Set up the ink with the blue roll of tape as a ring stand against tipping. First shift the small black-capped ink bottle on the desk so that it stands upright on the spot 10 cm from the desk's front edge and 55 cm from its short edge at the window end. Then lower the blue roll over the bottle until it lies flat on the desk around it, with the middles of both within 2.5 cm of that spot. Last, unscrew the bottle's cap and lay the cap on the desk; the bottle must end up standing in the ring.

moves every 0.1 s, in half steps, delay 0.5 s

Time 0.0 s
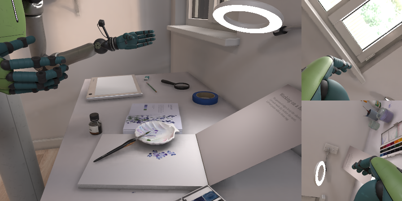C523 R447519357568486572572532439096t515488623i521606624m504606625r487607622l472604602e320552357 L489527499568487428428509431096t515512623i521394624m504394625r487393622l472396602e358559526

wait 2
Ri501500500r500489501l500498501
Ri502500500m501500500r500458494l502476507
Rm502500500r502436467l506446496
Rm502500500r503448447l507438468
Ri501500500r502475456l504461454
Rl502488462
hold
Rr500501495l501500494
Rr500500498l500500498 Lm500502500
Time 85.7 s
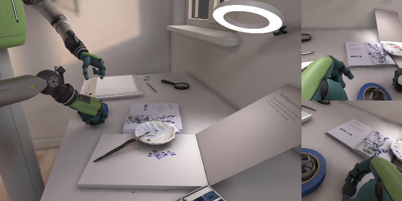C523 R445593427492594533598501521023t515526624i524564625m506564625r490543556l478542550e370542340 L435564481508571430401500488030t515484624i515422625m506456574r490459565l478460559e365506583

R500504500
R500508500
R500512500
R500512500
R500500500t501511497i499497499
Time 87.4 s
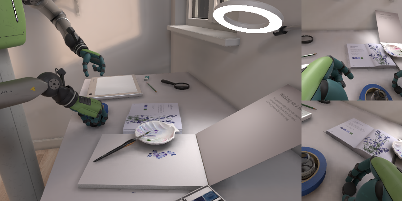C523 R445594427492594533598501521023t515526624i524564625m506564625r490543556l478542550e369543340 L435563482508571430401500488030t515484624i515422625m506456574r490459565l478461559e365505583

Rt500491500i500510500m500512500r500498504l501499504
Rt500491500i500511500m500516500r500499503l500499503
Ri500509500m500515500r500498507l501498506
Rm500511500r500500504l500499502
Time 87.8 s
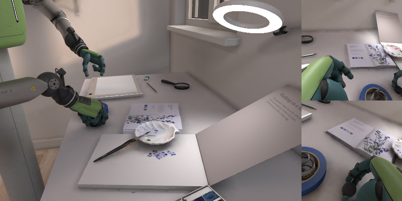C523 R445594427492594533598501521027t515524624i524566625m506566625r490543556l478542550e369543340 L435563482508571430401500488030t515484624i515422625m506456574r490459565l478461559e365505583

Rr500500504l501498503
Rm499502500r500500502l501499503
Rm499499500r500500502
R500498500m500498500r500500502
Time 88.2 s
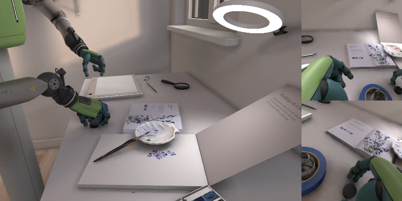C523 R445594427492594533598501521049t515515624i524578625m506581625r490542560l478540554e369543340 L435563482508571430401500488030t515484624i515422625m506456574r490459565l478461559e365505583

Rm500496500l500500501
R500498498m500495501r500499501
R500488498
R500472496m500497500r500499501
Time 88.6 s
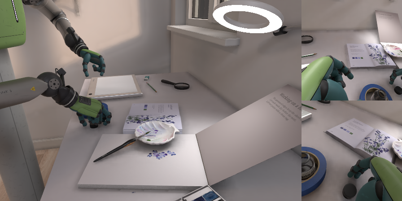C523 R445594427492594533598501521053t515514624i524579625m506586625r490541564l479538558e369543340 L435563482508571430401500488030t515484624i515422625m506456574r490459565l478461559e365505583

R501454488504504500500
R503440478510508501500
R504440468514512501500
R506446458520516501500
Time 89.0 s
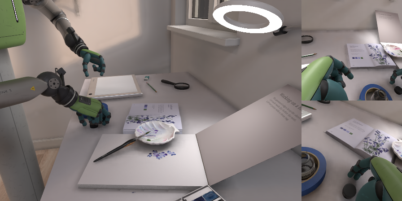C523 R445593427492594533598501521051t515514624i524579625m506581626r490541566l479538559e369542340 L435563482508571430401500488030t515484624i515422625m506456574r490459565l478461559e365505583

R506454454524518501500
R506456454524520501500
R504460460522518501500
R504468466518514501500
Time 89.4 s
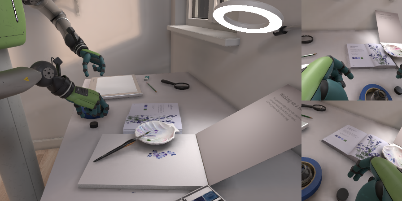C523 R446581422495592539599499515050t515514624i524579625m506579625r490540566l479538559e368539334 L435563482508571430401500488030t515484624i515422625m506456574r490459565l478461559e365505583

R505474474514510501500
R503482480510508501500
R501488488506506500500
hold
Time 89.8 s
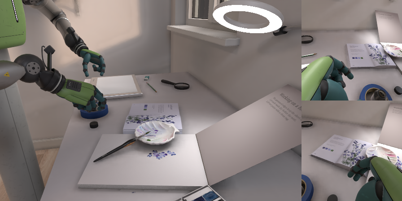C523 R447571413501583555600499500050t515514624i524579625m506579625r490540566l479538559e360534327 L435563482508571430401500488030t515484624i515422625m506456574r490459565l478461559e365505583

hold
hold
hold
hold
